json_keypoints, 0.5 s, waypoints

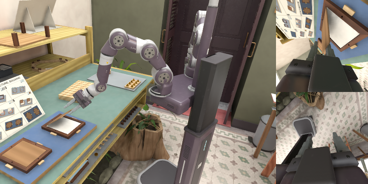R 224 -402 172, 0 -1 -100, -1 -100 1, 71. L 363 601 146, 39 69 -61, -67 -25 -70, 30. Base. Camera -566 1059 786, 60 -65 -46, -71 -70 6
{"right": {"points": [223.4, -400.4, 292.2, 224.4, -355.9, 171.8, 223.6, -447.2, 172.6]}, "left": {"points": [316.6, 518.3, 219.0, 346.4, 595.0, 128.1, 380.0, 607.3, 163.5]}, "base": [0.0, 0.0, 0.000]}

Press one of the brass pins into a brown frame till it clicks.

{"right": {"points": [223.5, -400.4, 292.2, 224.4, -355.8, 171.8, 223.7, -447.1, 172.6]}, "left": {"points": [282.9, 504.8, 151.9, 312.8, 581.3, 60.8, 346.3, 593.7, 96.1]}, "base": [0.0, 0.2, 0.000]}
